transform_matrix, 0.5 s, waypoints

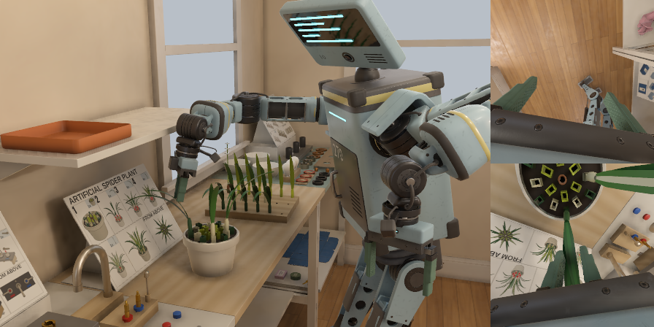R 577 -29 243, 22 7 -97, -23 97 2, 26. L 137 524 227, -1 2 -100, 63 -78 -2, 110. Base. Camera 517 1375 686, -9 -97 -24, -99 10 -2
right matrix: -0.949 -0.225 0.221 0.577 -0.215 0.974 0.068 -0.029 -0.230 0.017 -0.973 0.243; gripper: 0.026
left matrix: 0.777 0.629 -0.007 0.137 0.629 -0.777 0.020 0.524 0.007 -0.020 -1.000 0.227; gripper: 0.110
base: 0.000 0.000 0.000

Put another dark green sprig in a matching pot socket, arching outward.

right matrix: -0.949 0.225 0.222 0.542 0.223 0.974 -0.036 -0.064 -0.224 0.015 -0.974 0.272
left matrix: 0.777 0.630 -0.007 0.137 0.630 -0.777 0.020 0.524 0.008 -0.020 -1.000 0.227
